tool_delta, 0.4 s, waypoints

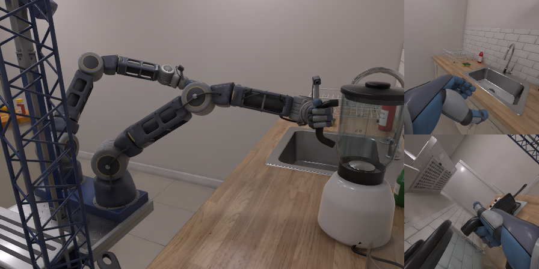R 316 175 648, 56 -21 -80, -81 7 -59, 0, tips 46 84 65, 18 31 52, 4 33 46, -10 34 47. L 20 262 1308, 56 53 -64, -76 0 -65, 43, tips 13 -11 104, 18 -67 105, 3 -67 105, -10 -68 102. Camera 491, -1 32 95, 100 2 0

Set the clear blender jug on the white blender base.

R498499499500500500500t507498502i501530534m500527544r499525539 L500500500500500500501t500500500i500500500m500500500r500501500
